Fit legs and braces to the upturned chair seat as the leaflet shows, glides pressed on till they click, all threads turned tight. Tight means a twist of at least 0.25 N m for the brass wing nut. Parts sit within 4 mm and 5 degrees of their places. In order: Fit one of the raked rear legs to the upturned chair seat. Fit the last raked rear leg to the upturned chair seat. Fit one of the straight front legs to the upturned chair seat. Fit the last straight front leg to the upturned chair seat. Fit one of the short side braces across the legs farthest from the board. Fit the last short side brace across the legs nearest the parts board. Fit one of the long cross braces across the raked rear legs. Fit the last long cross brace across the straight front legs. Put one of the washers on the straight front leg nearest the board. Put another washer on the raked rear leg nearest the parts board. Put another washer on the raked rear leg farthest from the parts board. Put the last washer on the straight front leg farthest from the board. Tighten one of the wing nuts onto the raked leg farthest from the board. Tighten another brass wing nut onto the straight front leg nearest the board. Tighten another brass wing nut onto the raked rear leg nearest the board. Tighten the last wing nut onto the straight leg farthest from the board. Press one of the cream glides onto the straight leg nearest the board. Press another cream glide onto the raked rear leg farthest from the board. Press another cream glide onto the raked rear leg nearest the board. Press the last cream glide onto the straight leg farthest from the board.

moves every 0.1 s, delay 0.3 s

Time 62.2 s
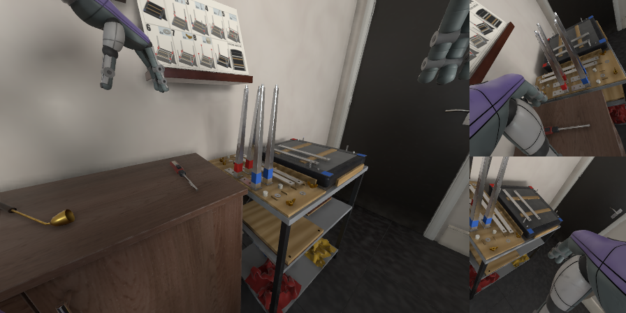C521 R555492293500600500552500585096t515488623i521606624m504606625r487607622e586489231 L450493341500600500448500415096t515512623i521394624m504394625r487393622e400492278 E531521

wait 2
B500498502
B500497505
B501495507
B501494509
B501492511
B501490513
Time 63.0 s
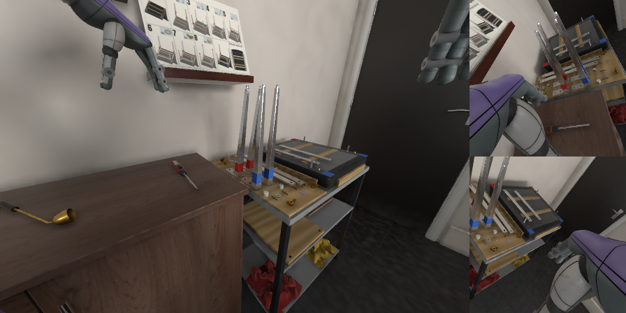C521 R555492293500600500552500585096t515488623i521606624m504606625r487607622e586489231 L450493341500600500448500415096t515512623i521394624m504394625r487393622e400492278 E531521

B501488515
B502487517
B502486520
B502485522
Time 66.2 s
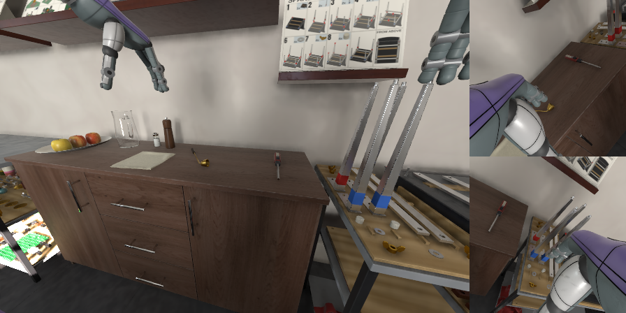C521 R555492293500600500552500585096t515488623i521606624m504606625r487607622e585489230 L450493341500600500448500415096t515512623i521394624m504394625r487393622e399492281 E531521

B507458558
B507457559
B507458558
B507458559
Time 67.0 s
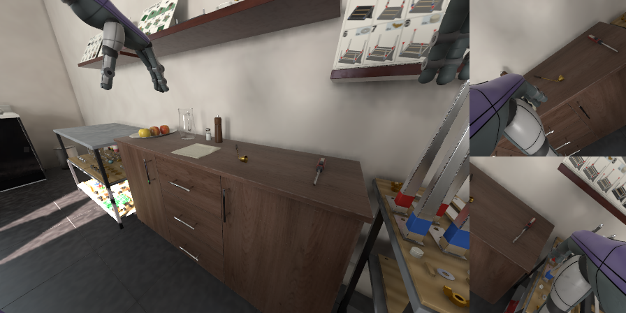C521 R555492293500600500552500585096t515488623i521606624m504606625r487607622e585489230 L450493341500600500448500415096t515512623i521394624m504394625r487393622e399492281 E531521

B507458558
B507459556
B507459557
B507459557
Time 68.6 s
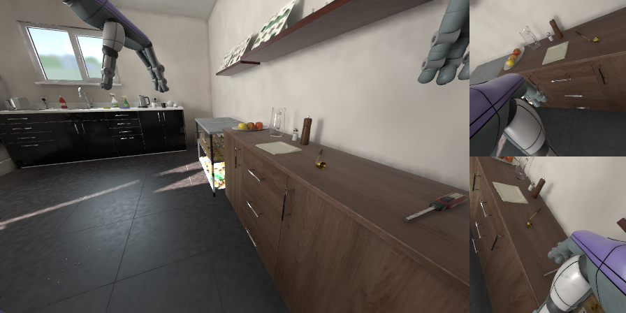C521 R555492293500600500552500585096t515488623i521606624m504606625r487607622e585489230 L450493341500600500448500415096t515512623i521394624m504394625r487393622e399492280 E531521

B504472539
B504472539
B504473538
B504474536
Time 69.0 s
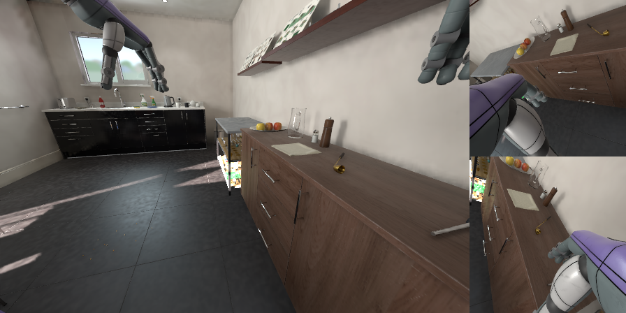C521 R555492293500600500552500585096t515488623i521606624m504606625r487607622e586489230 L450493341500600500448500415096t515512623i521394624m504394625r487393622e399492280 E531521

B503475534
B503477531
B503479529
B503480527
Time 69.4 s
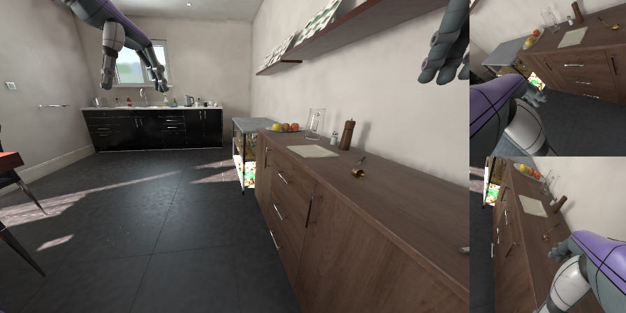C521 R555492293500600500552500585096t515488623i521606624m504606625r487607622e586489231 L450493341500600500448500415096t515512623i521394624m504394625r487393622e399492280 E531521

B502482525
B502483524
B502485522
B502486519
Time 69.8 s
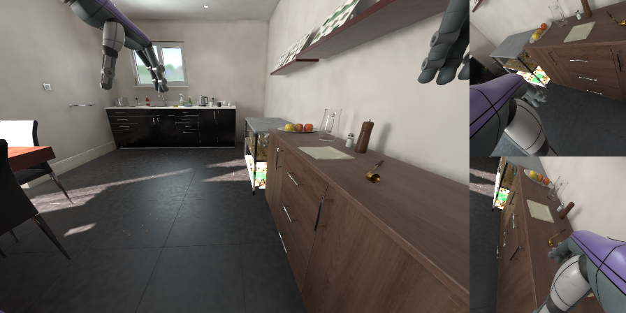C521 R555492293500600500552500585096t515488623i521606624m504606625r487607622e586489231 L450493341500600500448500415096t515512623i521394624m504394625r487393622e399492279 E531521

B502487517
B501489515
B501491513
B501492511
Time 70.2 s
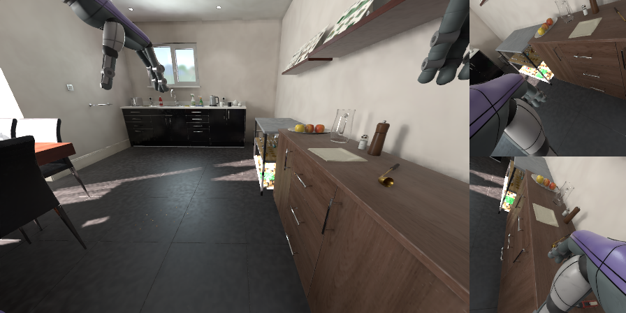C521 R555492293500600500552500585096t515488623i521606624m504606625r487607622e586489231 L450493341500600500448500415096t515512623i521394624m504394625r487393622e400492279 E531521

B501493509
B501495506
B500497504
hold
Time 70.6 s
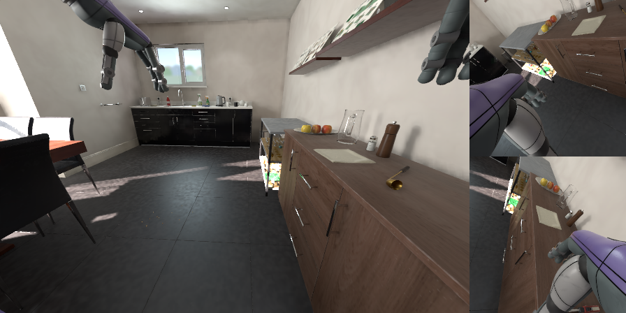C521 R555492293500600500552500585096t515488623i521606624m504606625r487607622e586489231 L450493341500600500448500415096t515512623i521394624m504394625r487393622e400492278 E531521

hold
hold
hold
R500499500 L500499500
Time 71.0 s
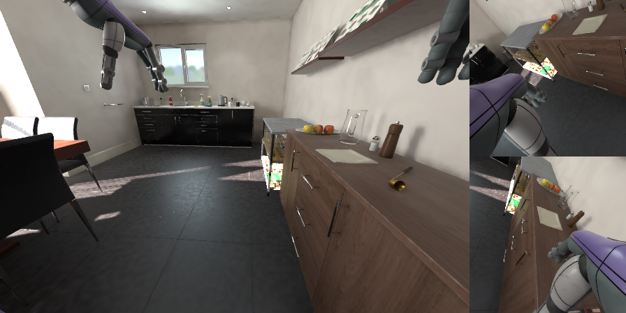C521 R555492293500600500552500585096t515488623i521606624m504606625r487607622e586489231 L450493341500600500448500415096t515512623i521394624m504394625r487393622e400492278 E531521

R499495499e499495499 L499495499e499496500
R499489499e498490498 L499489499e499490499
R499483499e498484498 L499483499e498483498
R500478499e497480497 L500478499e498477497
R500474499e496476496 L500474499501500500500e500473496
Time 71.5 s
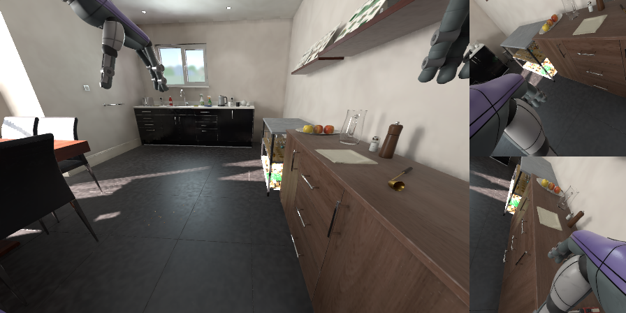C521 R555492293500600500552500585096t515488623i521606624m504606625r487607622e586490231 L450493341500600500448500415096t515512623i521394624m504394625r487393622e400492278 E531521

R500472499501500500500e494476497 L500472499e502473497
R500475500e495478497 L500475500e501475498
R499476500e496478497 L500477500e501476498
R500479500e497479497 L500480501e500477498
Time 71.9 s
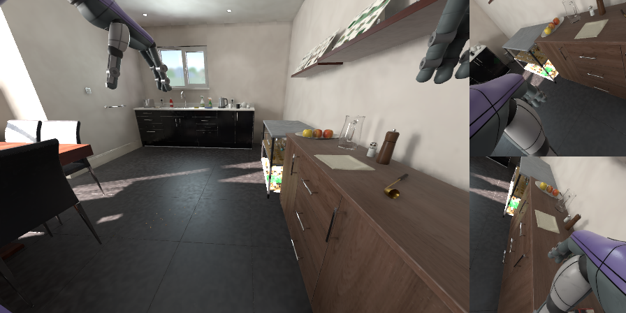C521 R557491295500600500552500585096t515488623i521606624m504606625r487607622e586491233 L452492343500600501448501415096t515512623i521394624m504394625r487393622e401493280 E531521

R500480500e497480498 L500480500e500478498
R501480501e497480498 L500479500e500478498
R500478501e496478498 L500477500e501477498
R500479500e497479497 L500479500e500478498
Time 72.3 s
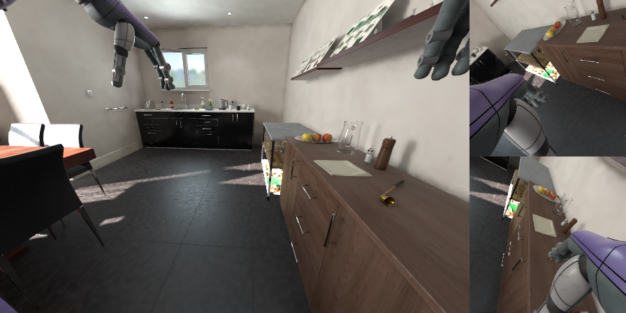C521 R558491297500600501552499585096t515488623i521606624m504606625r487607622e586491234 L453492346500600501448501415096t515512623i521394624m504394625r487393622e403492281 E531521

R500480500e497480498 L500480500e500479498
R501480500e497480498 L500481501e501479499
R500479501e497479498 L501479501e501479499
R500480500e497479498 L501479500e501479499
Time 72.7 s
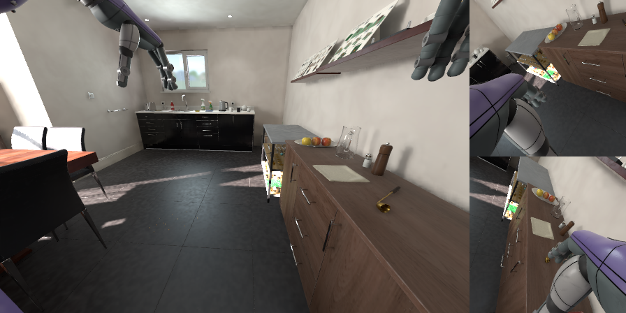C521 R559491299500600501552499585096t515488623i521606624m504606625r487607622e586491235 L454492347500600501448501415096t515512623i521394624m504394625r487393622e405491282 E531521

R500480500e497480499 L500479500e501479499
R500480500e497480499 L500480501e501479499
R500480501e497479499 L500480501e501479499
R500482501e498481498 L500483501e500481499
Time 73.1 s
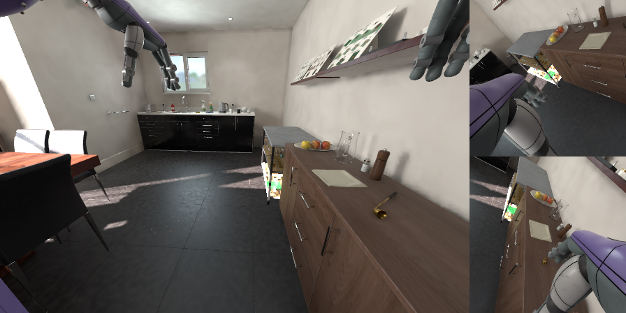C521 R560490301500600501552499585096t515488623i521606624m504606625r487607622e585491235 L455491349500600501448501415096t515512623i521394624m504394625r487393622e406490283 E531521

R501486501e500483498 L500486501e498482500
R501493501499500500500e501489499 L501492501499500500500e498488501
R501498501
hold
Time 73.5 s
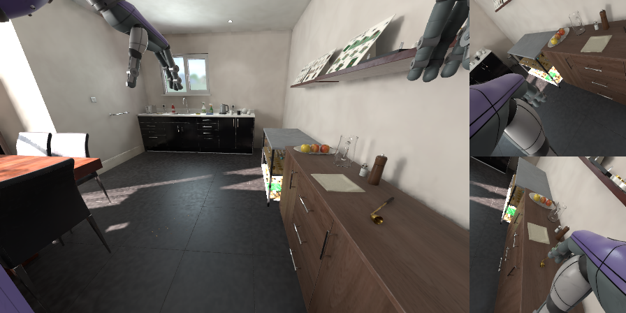C521 R561491303500600501552499585096t515488623i521606624m504606625r487607622e585491236 L456492351500600501448501415096t515512623i521394624m504394625r487393622e408490284 E531521

hold
hold
hold
E497501
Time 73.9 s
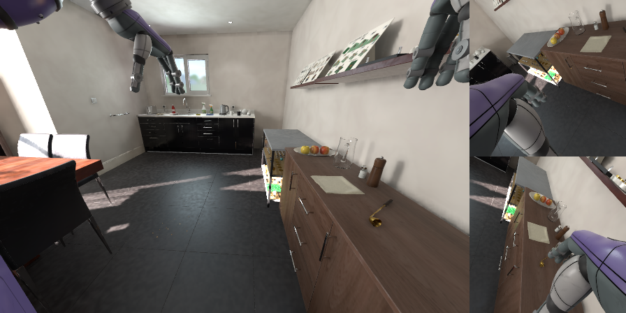C521 R562493304500600500552500585096t515488623i521606624m504606625r487607622e586491236 L457494352500600500448500415096t515512623i521394624m504394625r487393622e407490285 E531521

E481506
E455513
E422523
L500500500 E391532
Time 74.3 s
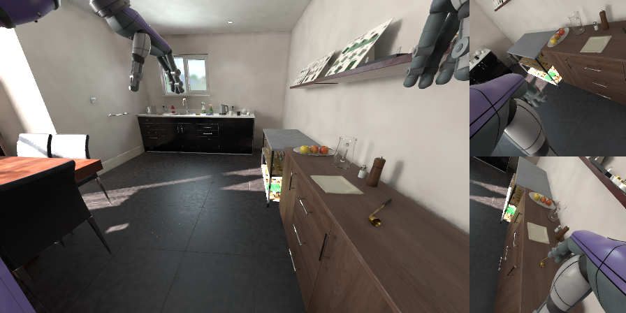C521 R561493304500600500551500586096t515488623i521606624m504606625r487607622e586491237 L456493351500600500448500414096t515512623i521394624m504394625r487393622e407490284 E531521

E365541
E347546
E339548
E341547
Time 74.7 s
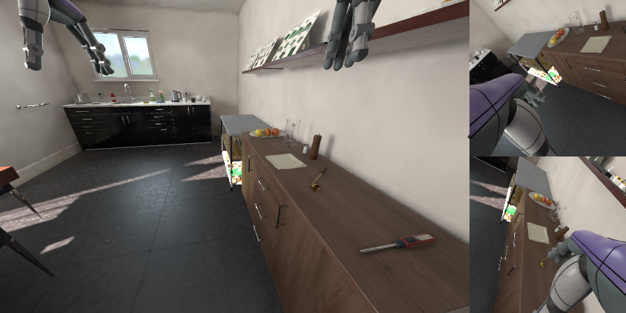C526 R533490320500600500521500598096t515488623i521606624m504606625r487607622e578489265 L418491331500600500479500402096t515512623i521394624m504394625r487393622e394488252 E512526

E355543
E377537
E406528
E441518
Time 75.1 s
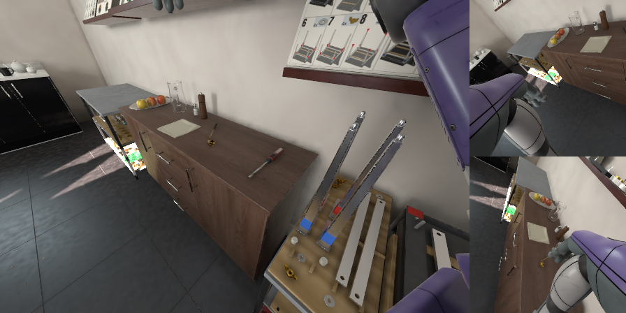C538 R470486322500600500456500590096t515488623i521606624m504606625r487607622e539484306 L372487260500600500544500410096t515512623i521394624m504394625r487393622e402483182 E474538

hold
hold
hold
hold
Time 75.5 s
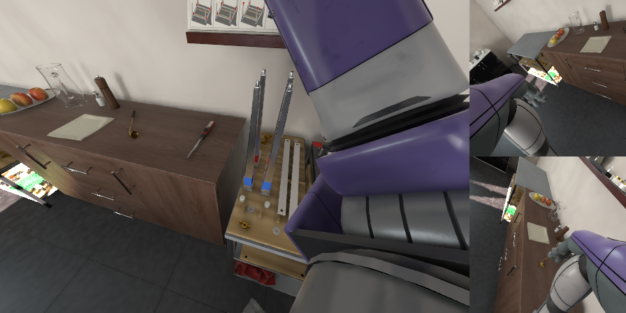C544 R437484305500600500425500567096t515488623i521606624m504606625r487607622e507482317 L370485210500600500575500433096t515512623i521394624m504394625r487393622e427481150 E451545

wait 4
R498501498498499501500
R495503495495498502500
R493504492492498503500e502503503
R491505489489498505500e504502504
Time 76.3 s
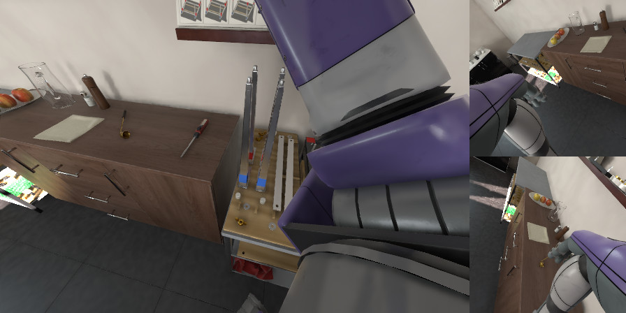C545 R435483303500600500424500565096t515488623i521606624m504606625r487607622e505482317 L371485207500600500576500435096t515512623i521394624m504394625r487393622e429481148 E450545

R490505485486497506500e504504506
R489504481482496506500e504508508
R488503478477496507500e505508509
R488501475473497507500e505508509
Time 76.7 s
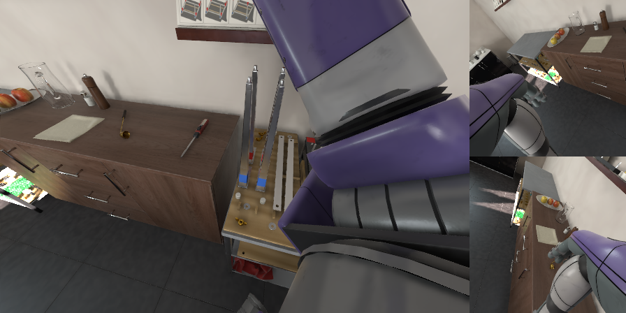C545 R432485300496599489422503562096t515488623i521606624m504606625r487607622e505483318 L371484207500600500576500435096t515512623i521394624m504394625r487393622e429481148 E450545

R489496472469498507500e505510510
R490490470464499507500e505511511
R491484471459500506500e507513512
R493477474455501504500e508513512
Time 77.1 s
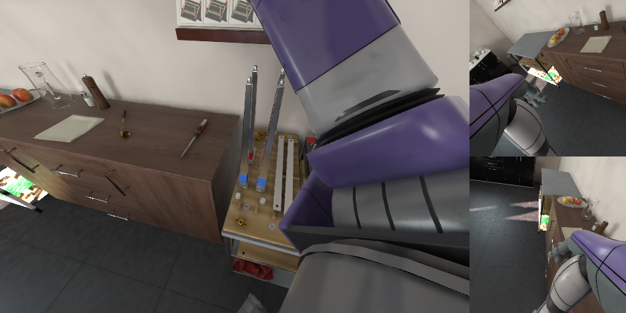C545 R427486289488590459418514555096t515488623i521606624m504606625r487607622e507486321 L371485207500600500576500435096t515512623i521394624m504394625r487393622e429481148 E450545

R495468480451503502500e509515513
R496459489446505500500e510515513
R495455502443506497500e511517513
R494451517439506494500e511516512
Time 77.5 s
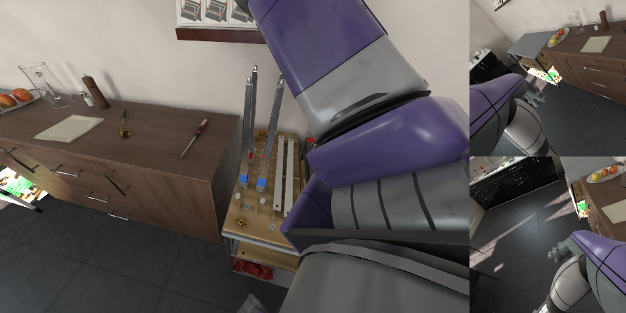C545 R422479276482553417416535541096t515488623i521606624m504606625r487607622e509491326 L371485207500600500576500435096t515512623i521394624m504394625r487393622e429481148 E450545

R494451531436506492500e512517512
R495456542435505490500e513518512
R498466541439503489500e512515510
R502477530445499488500e513511508
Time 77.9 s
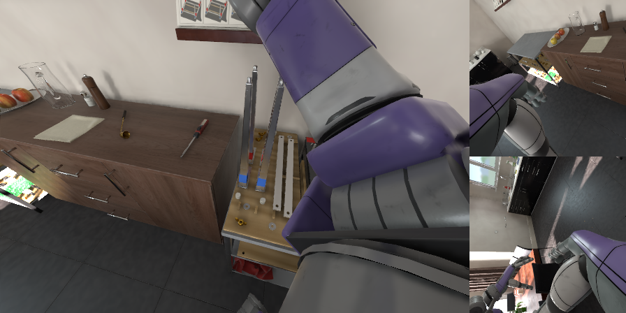C545 R420457275474479406420559508096t515488623i521606624m504606625r487607622e513497330 L371485207500600500576500435096t515512623i521394624m504394625r487393622e429481148 E450545

R506489514451496487500e513510507
R508499503455495484500e513508506
R508506507454496480500
R508510524448498476500e519504505
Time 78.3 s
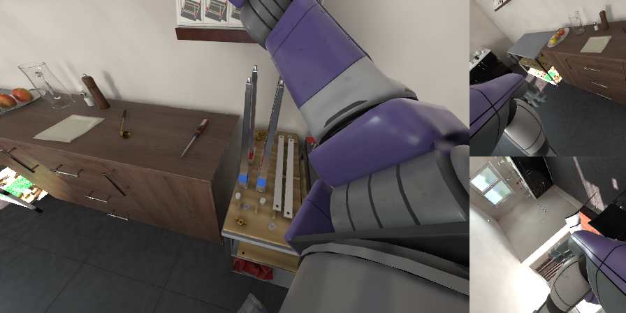C545 R419439292462419456429556458096t515488623i521606624m504606625r487607622e519502334 L371484207500600500576500435096t515512623i521394624m504394625r487393622e429481148 E450545

R509514543441500474500e522502504
R513521556435501473500e525503504
R520527555434503476500e526503503
R525534547435504478500e526503502
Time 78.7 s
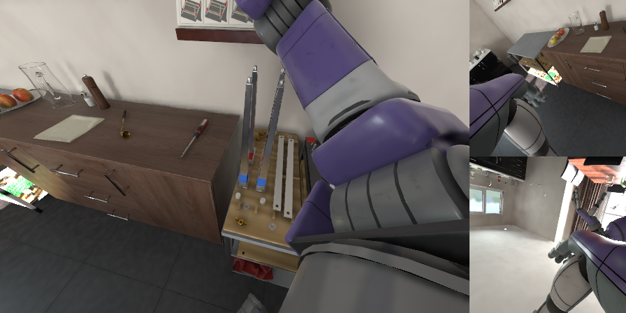C545 R421441299440421512444530423096t515488623i521606624m504606625r487607622e525505337 L371485207500600500576500435096t515512623i521394624m504394625r487393622e429481148 E450545

R530540535437505479500
R535544524439506480500
R538545513444508481500
R541544504448510482500
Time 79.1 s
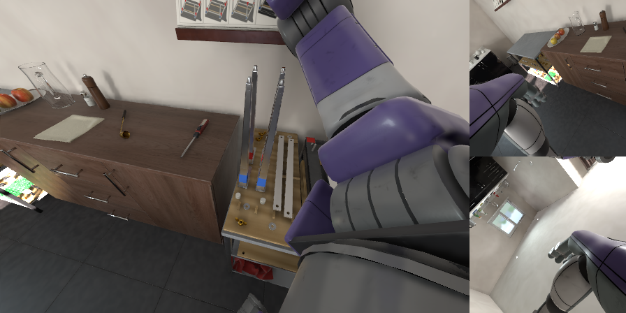C545 R428454323424486563442472423096t515488623i521606624m504606625r487607622e535506338 L371484207500600500576500435096t515512623i521394624m504394625r487393622e429481148 E450545

R543541497453511482500
R545538492456511482500
R545534488461512482500
R543529487467512483500e513505499
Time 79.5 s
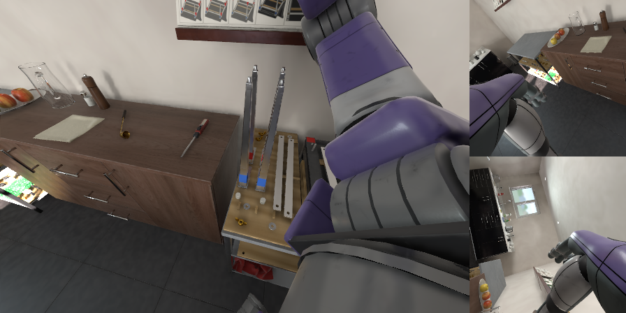C545 R445476329436557552424443469096t515488623i521606624m504606625r487607622e546508338 L371484207500600500576500435096t515512623i521394624m504394625r487393622e429481148 E450545

R542526486471512483500
R540523487475511484500
R537518488480511486500
R533514489484510488500
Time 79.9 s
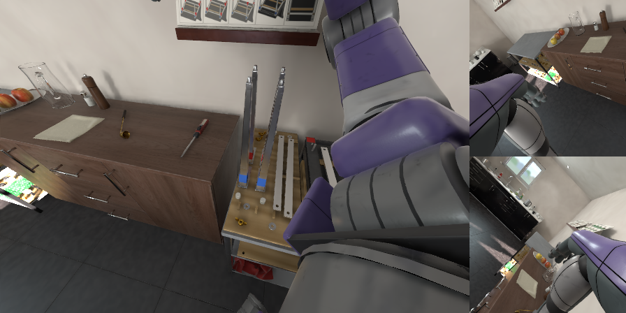C545 R464492323460590517410458514096t515488623i521606624m504606625r487607622e554510337 L371484207500600500576500435096t515512623i521394624m504394625r487393622e429481148 E450545

R528511491487508489500
R522509493490506490500e502502500
R517506495493505493500
R512505496495504495500
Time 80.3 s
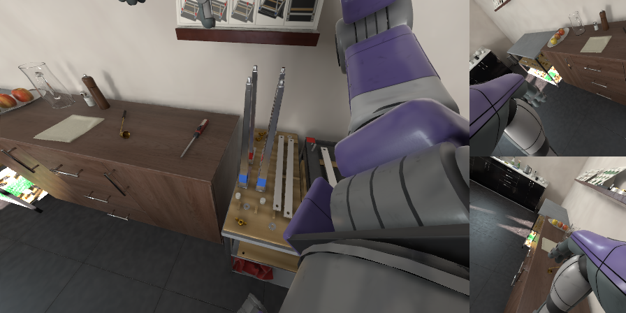C545 R481501317480598493409484538096t515488623i521606624m504606625r487607622e560511336 L371484207500600500576500435096t515512623i521394624m504394625r487393622e429481148 E450545

R507502498497502497500
hold
hold
hold
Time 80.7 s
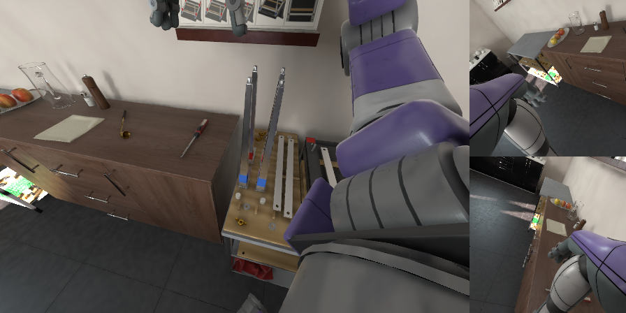C545 R489504314489598482411498546096t515488623i521606624m504606625r487607622e562512335 L371485207500600500576500435096t515512623i521394624m504394625r487393622e429481148 E450545

hold
B500499498
B502495489
B505489477
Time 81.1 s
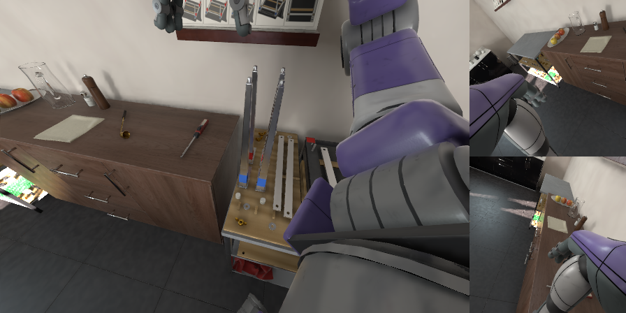C545 R490504314490598481411500546096t515488623i521606624m504606625r487607622e562512335 L371485207500600500576500435096t515512623i521394624m504394625r487393622e429481148 E450545

B507486472
B505490480
hold
hold
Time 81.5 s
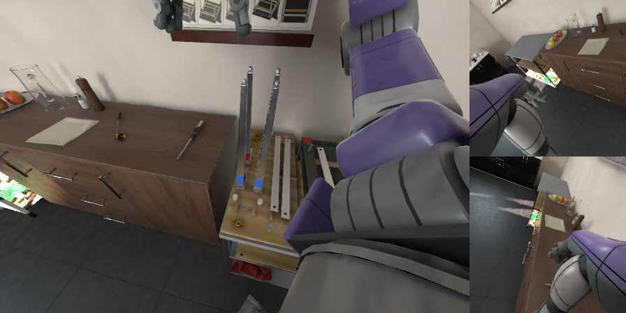C545 R490504314490598482411500546096t515488623i521606624m504606625r487607622e562512336 L371485207500600500576500435096t515512623i521394624m504394625r487393622e429481149 E450545

hold
hold
hold
hold
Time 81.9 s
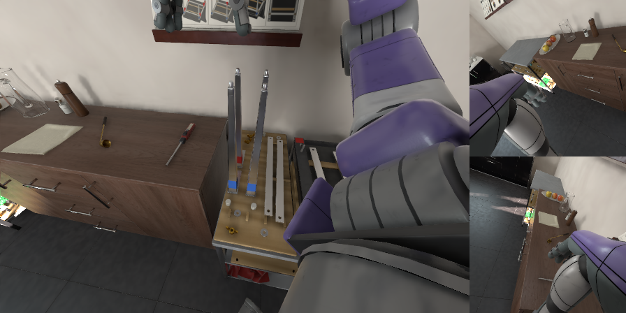C545 R490504314490598481411500546096t515488623i521606624m504606625r487607622e562512335 L371485207500600500576500435096t515512623i521394624m504394625r487393622e429481148 E450545

hold
hold
hold
hold
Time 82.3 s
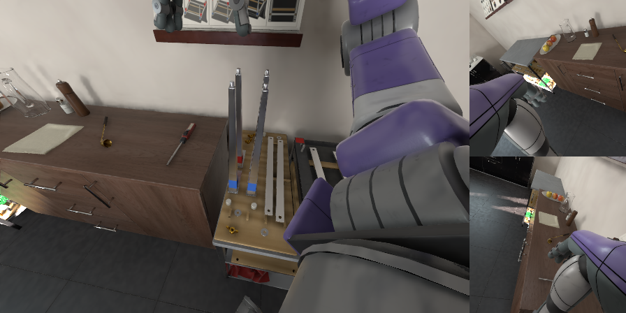C545 R490504314490598481411500546096t515488623i521606624m504606625r487607622e562512335 L371485207500600500576500435096t515512623i521394624m504394625r487393622e429481148 E450545

hold
Ri501500500r500489501
Ri502500500m501500500r500458494
Ri502500500m502500500r502437467
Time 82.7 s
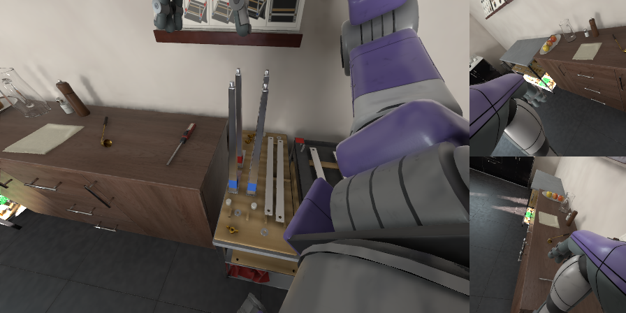C545 R490504314490598481411500546096t515488623i521606624m504606625r487607622e562512335 L371485207500600500576500435096t515512623i521394624m504394625r487393622e429481148 E450545

Rm502500500r503451448
Rr502480459
Rr501497481
Rr500499493
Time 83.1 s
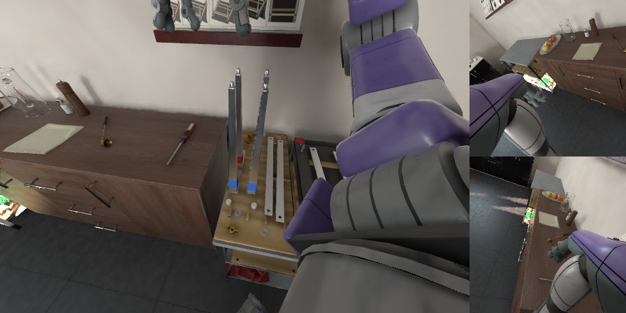C545 R490504314490598481411500546096t515488623i523606624m505606625r488560612e562512335 L371485207500600500576500435096t515512623i521394624m504394625r487393622e429481148 E450545

Ri500498501m500499500r500500495
R509500501t500506501i500491501m500494500
R522499503499500499500t500511501i500486501m500488500
R538504507496500498500t500512501i501488500m500488500
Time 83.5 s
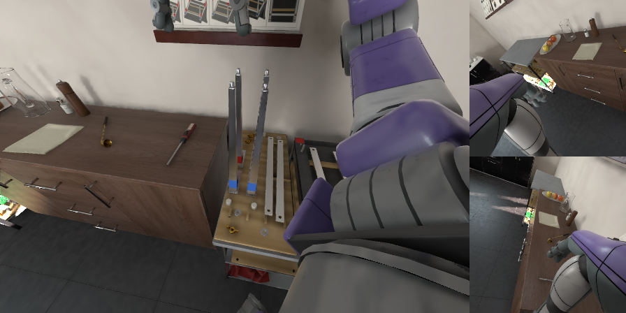C545 R490504314490598481411500546096t515488623i523606624m506606625r490539570e562512335 L371485207500600500576500435096t515512623i521394624m504394625r487393622e429481148 E450545

R550512512493501497500t500512500i501490500m500488500
R555521517490501496500t500512500i500489500m500488500
R553525520488499496500t500513500i500489500m500488500
R550530523487498496500t500512500i500490500m500488500
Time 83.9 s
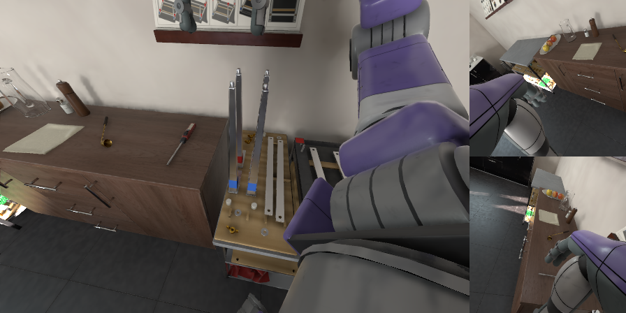C545 R499504315491597479411502546080t515498624i523592626m506595625r490540566e568515333 L371485207500600500576500435096t515512623i521394624m504394625r487393622e429481148 E450545

R548534526487498497500t500505500i500499500m500498500e540520466
R544536528487498497500t501515498i499493499m500493498r500501498
R541539531487497498500t500502500i500498500m500497500r500501500
R536542533487496498500t500505499i500495499m500495499r500500499
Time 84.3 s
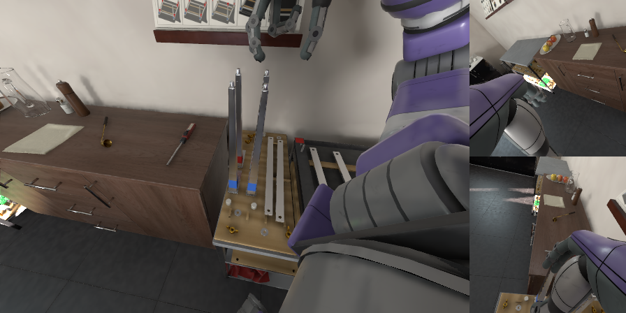C545 R521515323496593463411514544050t515514624i524578626m506580625r490540566e589525321 L371485207500600500576500435096t515512623i521394624m504394625r487393622e429481148 E450545

R532544534488496499500t499496501i500501500m500500501r500500501
R528546535490496500500
R525549537491496501500e495502507
R519551538492496502500t500499500
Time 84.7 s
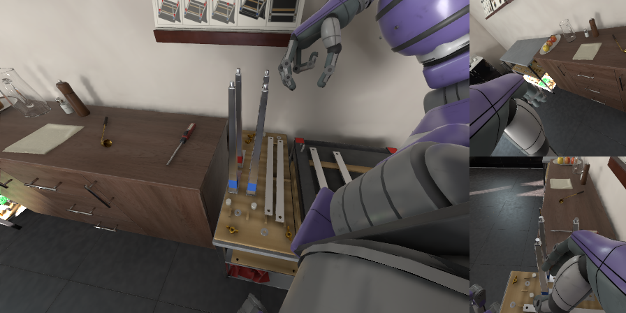C545 R539531334500584445410524536038t515521624i524574625m506575625r490541566e599530310 L371485207500600500576500435096t515512623i521394624m504394625r487393622e429481148 E450545

R512550537494496502500
R505552538497496503500
R498551537499496504500
R489552536500497506500
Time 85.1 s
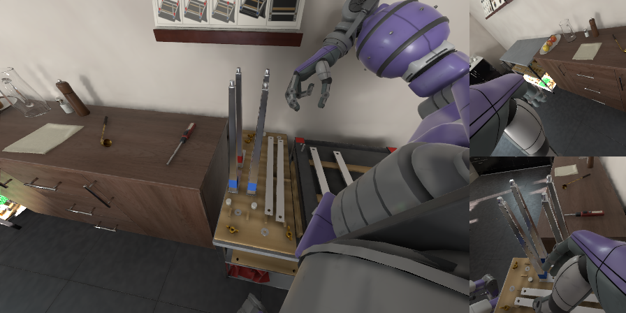C545 R550550349502574433408527527042t515518625i523575625m506575625r490541566e598530312 L371484207500600500576500435096t515512623i521394624m504394625r487393622e429481148 E450545

R480551534502498507500
R471548530504498507500
R463544525505499507500e455512526
R454539519505499508500e456516522
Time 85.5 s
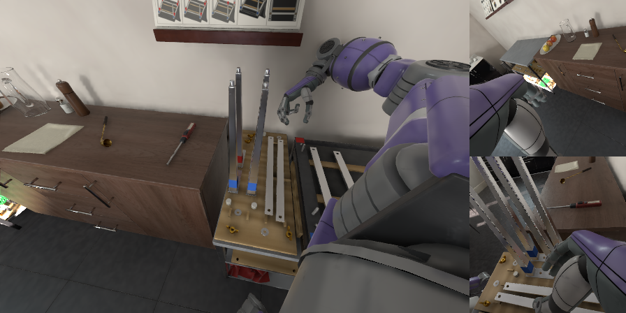C545 R550571364500571430405522522042t515518624i523575625m506575625r490541566e586530324 L371484207500600500576500435096t515512623i521394624m504394625r487393622e429481148 E450545

R447533513504499508500e461522514
R442528506503499507500e471524508
R440523499502499506500e480522503
R449515493501499505500e491515500
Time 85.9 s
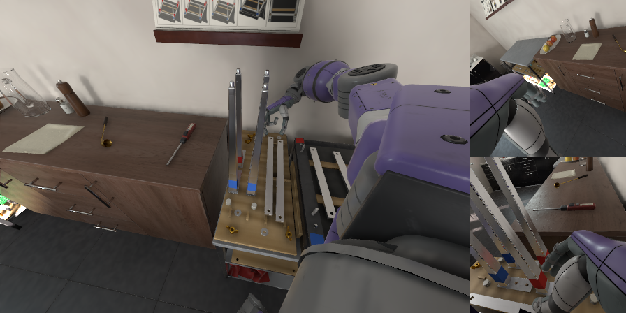C545 R536591375493574433403510521042t515518624i523575625m506575625r490541566e568536335 L371485207500600500576500435096t515512623i521394624m504394625r487393622e429481148 E450545

R460510488e500510499
R476504490499500502500
R490500495
hold
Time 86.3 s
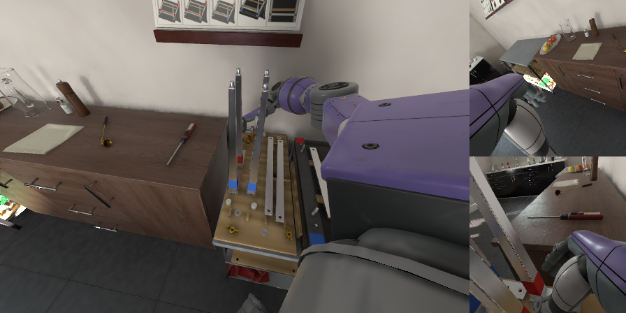C545 R513601375488575435402501519042t515518624i523575625m506575625r490541566e558544337 L371485207500600500576500435096t515512623i521394624m504394625r487393622e429481148 E450545

hold
R499501499
R498503493
R496504487501499499500
